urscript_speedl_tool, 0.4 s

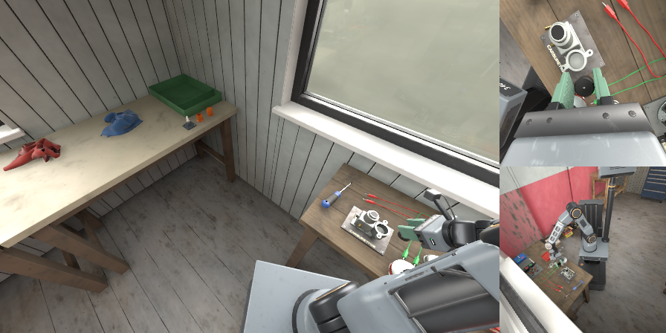R 486 552 229, -22 85 48, 88 -4 47, 33. Base. Head 12 49. Camera 1476, 0 75 66, 100 0 0

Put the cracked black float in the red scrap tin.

speedl(in_tool([-0.208, 0.099, -0.136, -0.85, -0.08, 1.33]), a=5)
rq_move(173)
set_base([0.000, 0.000, 0.000])
set_head([0.00, 0.00])
